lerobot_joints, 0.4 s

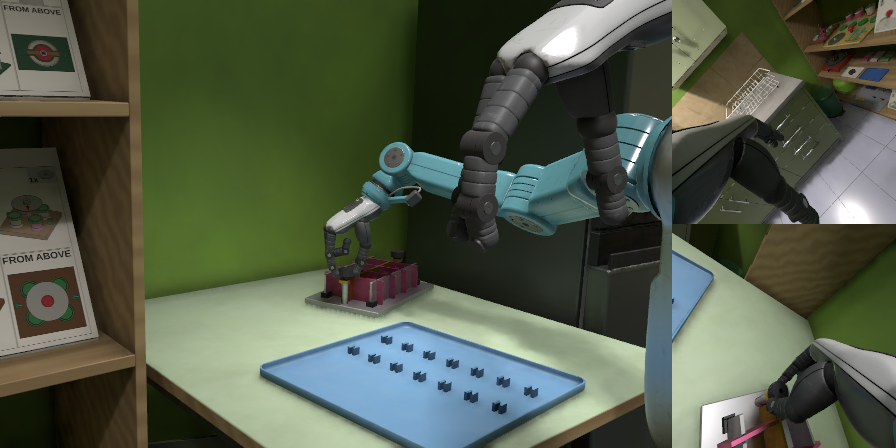R joints -44 52 88 58 88 -75 -50, 135 -793 77, 0 0 -100, 92 -38 0, 11, tips 15 27 124, 15 64 126, 7 43 67. L joints 110 6 -57 90 56 -115 67, 542 5 337, -1 0 -100, -100 0 1, 96, tips 15 12 123, 21 -106 124, 4 -106 125. Torso joints 192. Base. Camera 857 269 400, -54 -82 -18, -84 54 3
{"right_j1.pos": -43.5, "right_j2.pos": 52.3, "right_j3.pos": 87.9, "right_j4.pos": 58.3, "right_j5.pos": 88.2, "right_j6.pos": -75.3, "right_j7.pos": -50.4, "right_grip.pos": 12, "right_thumb_x.pos": 15.3, "right_thumb_y.pos": 27.1, "right_thumb_z.pos": 124.4, "right_index_x.pos": 15.4, "right_index_y.pos": 63.8, "right_index_z.pos": 125.6, "right_middle_x.pos": 6.7, "right_middle_y.pos": 43.4, "right_middle_z.pos": 67.3, "left_j1.pos": 110.0, "left_j2.pos": 6.2, "left_j3.pos": -57.2, "left_j4.pos": 90.3, "left_j5.pos": 56.4, "left_j6.pos": -115.3, "left_j7.pos": 67.2, "left_grip.pos": 100, "left_thumb_x.pos": 15.2, "left_thumb_y.pos": 12.0, "left_thumb_z.pos": 123.1, "left_index_x.pos": 21.2, "left_index_y.pos": -105.7, "left_index_z.pos": 124.2, "left_middle_x.pos": 4.1, "left_middle_y.pos": -106.2, "left_middle_z.pos": 125.3, "t1.pos": 191.9, "forward.pos": 0.0, "left.pos": 0.0, "turn_left.pos": 0.0}

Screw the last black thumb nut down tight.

{"right_j1.pos": -43.5, "right_j2.pos": 52.4, "right_j3.pos": 87.9, "right_j4.pos": 58.3, "right_j5.pos": 88.2, "right_j6.pos": -75.3, "right_j7.pos": -50.4, "right_grip.pos": 11, "right_thumb_x.pos": 15.3, "right_thumb_y.pos": 24.1, "right_thumb_z.pos": 124.4, "right_index_x.pos": 15.4, "right_index_y.pos": 66.8, "right_index_z.pos": 125.6, "right_middle_x.pos": 6.8, "right_middle_y.pos": 43.4, "right_middle_z.pos": 67.0, "left_j1.pos": 110.0, "left_j2.pos": 6.2, "left_j3.pos": -57.2, "left_j4.pos": 90.3, "left_j5.pos": 56.4, "left_j6.pos": -115.3, "left_j7.pos": 67.2, "left_grip.pos": 100, "left_thumb_x.pos": 15.2, "left_thumb_y.pos": 12.0, "left_thumb_z.pos": 123.1, "left_index_x.pos": 21.2, "left_index_y.pos": -105.7, "left_index_z.pos": 124.2, "left_middle_x.pos": 4.1, "left_middle_y.pos": -106.2, "left_middle_z.pos": 125.3, "t1.pos": 191.9, "forward.pos": 0.2, "left.pos": 0.0, "turn_left.pos": 0.0}
